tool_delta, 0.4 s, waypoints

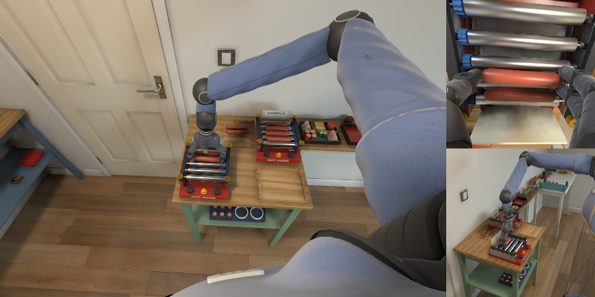R -76 766 563, -5 100 1, -100 -5 5, 117, tips 0 -71 177, 15 69 178, -15 69 178. Base. Head -19 51. Camera 867, 0 78 63, 100 0 0

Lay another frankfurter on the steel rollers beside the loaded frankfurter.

R500500500500500500505t500497500i500503500m500503500 B500500500
